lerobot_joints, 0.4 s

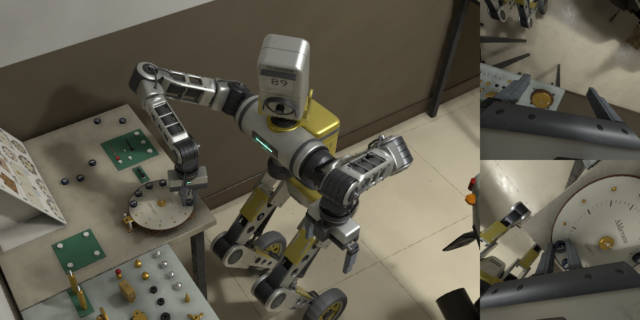R joints 117 27 -106 116 -69 78 22, 348 -64 44, 0 0 -100, 88 -48 0, 22. L joints 0 143 4 67 140 -111 -11, 325 466 334, 0 0 -100, 0 100 0, 110. Torso joints 234. Base. Camera 1021 1009 1469, -45 -55 -70, -78 62 1
{"right_j1.pos": 117.4, "right_j2.pos": 27.4, "right_j3.pos": -106.0, "right_j4.pos": 116.1, "right_j5.pos": -68.9, "right_j6.pos": 77.6, "right_j7.pos": 21.8, "right_grip.pos": 20, "left_j1.pos": 0.3, "left_j2.pos": 142.8, "left_j3.pos": 4.0, "left_j4.pos": 66.8, "left_j5.pos": 139.9, "left_j6.pos": -110.8, "left_j7.pos": -11.4, "left_grip.pos": 100, "t1.pos": 233.7, "forward.pos": 0.0, "left.pos": 0.0, "turn_left.pos": 0.0}

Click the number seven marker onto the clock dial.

{"right_j1.pos": 117.4, "right_j2.pos": 27.7, "right_j3.pos": -105.9, "right_j4.pos": 116.4, "right_j5.pos": -69.1, "right_j6.pos": 77.4, "right_j7.pos": 21.9, "right_grip.pos": 34, "left_j1.pos": 0.3, "left_j2.pos": 142.8, "left_j3.pos": 4.0, "left_j4.pos": 66.9, "left_j5.pos": 139.9, "left_j6.pos": -110.8, "left_j7.pos": -11.3, "left_grip.pos": 100, "t1.pos": 234.2, "forward.pos": -0.1, "left.pos": 0.0, "turn_left.pos": 0.0}
